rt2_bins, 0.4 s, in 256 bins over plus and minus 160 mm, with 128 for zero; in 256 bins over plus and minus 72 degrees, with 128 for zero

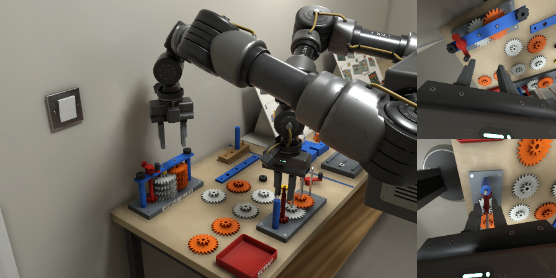R 367 53 905, 0 0 -100, 98 18 0, 22. L 660 155 1003, 0 0 -100, -60 -80 0, 45. Base. Camera -69 867 1487, 58 -69 -42, -77 -64 -2

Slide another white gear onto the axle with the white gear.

0 137 128 163 128 128 117 194 128 128 128 128 128 128 150 128 128 128
